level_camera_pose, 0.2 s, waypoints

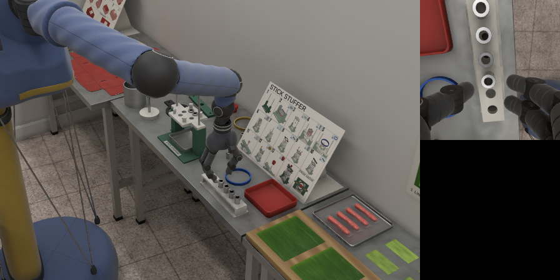R 50 1225 1634, -1 100 0, -92 -1 -38, 40, tips 0 -32 177, 15 31 178, -15 30 178. Base. Camera 1330, 1 56 83, 100 -1 0
R512806659499600500408499462040t500500500i500500500m500500500 B500500500

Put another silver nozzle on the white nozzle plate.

hold
